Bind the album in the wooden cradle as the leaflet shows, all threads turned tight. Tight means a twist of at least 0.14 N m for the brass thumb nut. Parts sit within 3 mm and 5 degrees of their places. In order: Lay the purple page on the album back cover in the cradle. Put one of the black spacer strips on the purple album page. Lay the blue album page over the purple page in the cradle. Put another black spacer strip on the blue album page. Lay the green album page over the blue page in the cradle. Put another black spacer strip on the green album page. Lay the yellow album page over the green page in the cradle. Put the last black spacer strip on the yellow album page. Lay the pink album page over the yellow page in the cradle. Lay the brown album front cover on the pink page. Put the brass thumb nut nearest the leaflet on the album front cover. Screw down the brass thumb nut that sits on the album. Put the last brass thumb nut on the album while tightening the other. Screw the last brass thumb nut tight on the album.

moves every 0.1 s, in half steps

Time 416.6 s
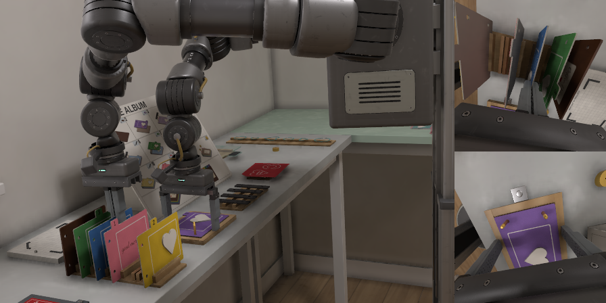C514 R469626577500600500410500545110e486524625 L436608539504600498411504545001e455505493

R500480500 L500482500
R503464507 L500460498
R510454514 L499440496
R521452534 L497416491
R532462552 L496400489
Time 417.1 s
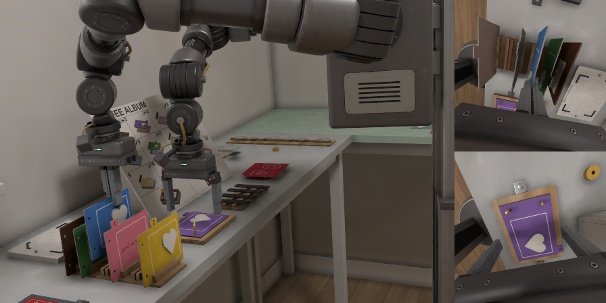C514 R472617581500600500410500545110e486518630 L436594538504600499411504545001e456498490

R546476576 L496398489
R556490592500498500500 L494408489e519436485
R562500603 L495432491500500500500e516450490
R562504603 L497454495
R559508597 L500478498
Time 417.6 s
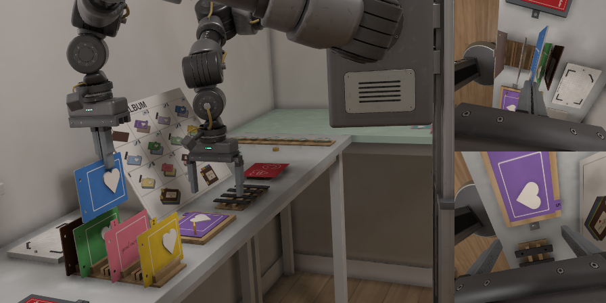C514 R486616604499600500410500544110e492514653 L435577536504600499411504545001e460485487

R550512581e534502574
R535518558 L500500498
R523522536500498498500
R510518516
R505516505
